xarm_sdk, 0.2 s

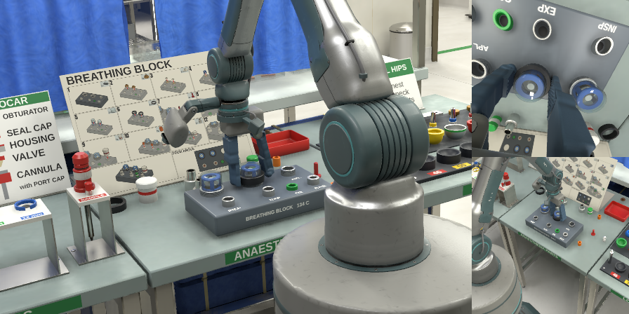R 525 45 65, -2 0 -100, -4 100 0, 59. Base. Camera -941 559 673, 89 -31 -34, -35 -93 -6
arm.set_servo_cartesian([524.7, 45.0, 65.0, 179.7, -0.9, -177.6])
arm.set_gripper_position(553)
base.move(0.0, 0.0, 0.0)

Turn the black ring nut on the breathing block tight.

arm.set_servo_cartesian([539.6, 40.3, 64.6, 180.0, -0.3, -206.6])
arm.set_gripper_position(500)
base.move(0.3, 0.0, 0.0)
